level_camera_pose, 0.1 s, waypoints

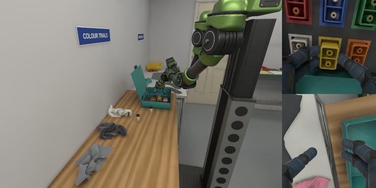R 316 491 1564, 0 100 0, -29 0 -96, 42, tips 0 -30 145, 12 30 147, -12 29 147. L 177 565 1290, 1 100 0, -98 1 21, 25, tips 0 21 145, 12 -21 146, -12 -21 146. Base. Camera 1494, 0 38 92, 100 0 0
R579623641500600500471500404042t500500500i500500500m500500500 L544641572501600500402501521025t500500500i500500500m500500500 B500500500

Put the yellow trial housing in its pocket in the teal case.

L544645572500600501402500521011t500487495i500510497m500510498
